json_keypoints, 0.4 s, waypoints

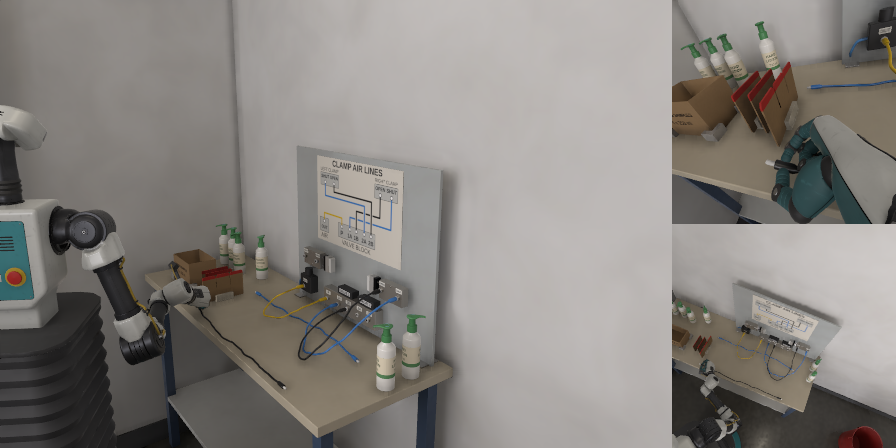R 489 -339 40, 67 39 -63, 50 -87 -1, 1, tips 17 34 106, 19 56 108, 7 45 62, -10 42 56, -22 42 51. Base. Camera -1381 -679 809, 96 -9 -26, -10 -100 0
{"arm": {"points": [408.9, -385.9, 115.2, 484.2, -329.8, 39.7, 494.7, -348.1, 39.6], "thumb": [17.0, 34.4, 106.3], "index": [19.0, 56.0, 108.1], "middle": [6.5, 44.8, 62.3], "ring": [-10.3, 42.1, 56.0], "little": [-21.8, 41.9, 51.1]}, "base": [0.0, 0.0, 0.000]}

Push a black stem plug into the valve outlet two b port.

{"arm": {"points": [439.0, -416.6, 224.4, 535.1, -357.9, 181.7, 542.4, -376.1, 177.9], "thumb": [18.4, 41.1, 103.2], "index": [20.0, 49.8, 104.8], "middle": [6.6, 44.5, 62.9], "ring": [-10.6, 42.3, 56.0], "little": [-21.5, 42.0, 51.0]}, "base": [0.2, -0.1, 0.000]}
